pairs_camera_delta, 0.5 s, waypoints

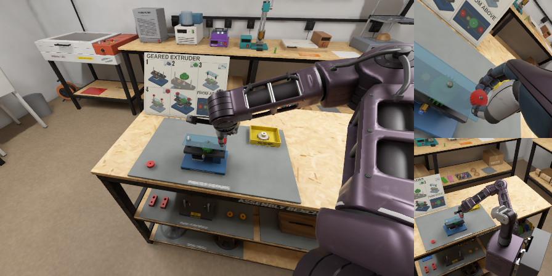R 50 7 539, 0 75 66, 28 -64 72, 20, tips 10 23 104, 20 55 105, 6 56 105, -9 36 47, -18 35 43. Base. Head -24 42. Camera 492, 0 -75 -67

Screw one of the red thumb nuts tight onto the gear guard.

position x=+0 y=+0 z=+0 rotation rx=+0.0 ry=+0.2 rz=+0.2 grip=+7 thumb thumb_x=+0 thumb_y=-5 thumb_z=+0 index index_x=+0 index_y=+4 index_z=+1 middle middle_x=+0 middle_y=+5 middle_z=+0 ring ring_x=+1 ring_y=-1 ring_z=+0 little little_x=+0 little_y=+0 little_z=+0 | base forward=+0 left=+0 turn_left=+0.0 | head pan=+0.2 tilt=+0.1
